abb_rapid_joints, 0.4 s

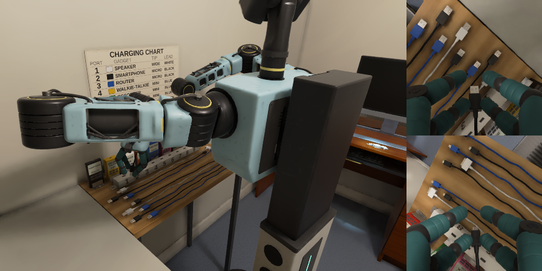R joints 106 9 -110 100 100 -92 -45, 393 -46 147, 3 -36 -93, -65 70 -29, 13, tips 19 -15 131, 19 14 131, -19 14 130, -19 -10 129. L joints 104 71 -114 137 77 -88 -66, 350 267 123, 7 18 -98, 68 71 18, 17, tips 19 17 131, 19 -16 131, -19 -12 130, -19 15 131. Torso joints 691. Base. Camera -322 557 579, 68 -60 -42, -65 -76 5
T_ROB_R: MoveAbsJ [105.9,9.4,-109.6,100.4,100.0,-92.2,-44.7], vmax, fine, tool0;
T_ROB_R: g_MoveTo 12.9;
T_ROB_R: Set_thumb [18.6,-14.8,130.8];
T_ROB_R: Set_index [18.6,14.3,130.9];
T_ROB_R: Set_middle [-18.6,13.9,130.3];
T_ROB_R: Set_ring [-18.6,-9.7,129.3];
T_ROB_L: MoveAbsJ [104.0,71.0,-113.5,137.3,77.5,-87.7,-66.4], vmax, fine, tool0;
T_ROB_L: g_MoveTo 16.5;
T_ROB_L: Set_thumb [18.6,16.6,131.1];
T_ROB_L: Set_index [18.6,-16.2,131.3];
T_ROB_L: Set_middle [-18.6,-12.0,130.1];
T_ROB_L: Set_ring [-18.6,15.1,131.1];
Set_torso [691.5];
Set_base [0.0,0.0,0.0];

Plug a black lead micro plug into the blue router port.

T_ROB_R: MoveAbsJ [107.5,7.3,-105.7,101.4,96.6,-82.8,-26.5], vmax, fine, tool0;
T_ROB_R: Set_thumb [18.6,-13.9,131.2];
T_ROB_R: Set_index [18.6,14.2,131.0];
T_ROB_R: Set_middle [-23.6,4.0,126.3];
T_ROB_R: Set_ring [-16.6,-0.7,125.3];
T_ROB_L: MoveAbsJ [105.6,73.8,-109.8,138.4,78.2,-85.5,-52.9], vmax, fine, tool0;
T_ROB_L: g_MoveTo 16.7;
T_ROB_L: Set_thumb [18.6,15.9,131.2];
T_ROB_L: Set_index [18.6,-16.5,131.4];
T_ROB_L: Set_middle [-18.6,0.2,124.5];
T_ROB_L: Set_ring [-18.6,2.0,125.9];
Set_base [0.0,-0.1,0.0];
